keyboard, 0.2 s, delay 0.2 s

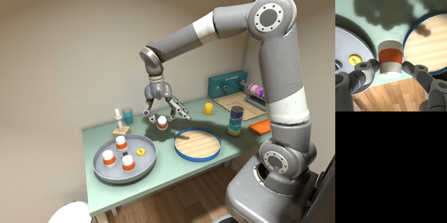R -47 456 686, 6 99 -8, 99 -5 11, 39, tips 0 -33 176, 30 116 164, 0 29 178, -30 114 166. Base. Camera 614, -3 52 85, 100 5 0

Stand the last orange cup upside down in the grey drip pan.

> a32 f7 s20 k10 e12 j3 x4
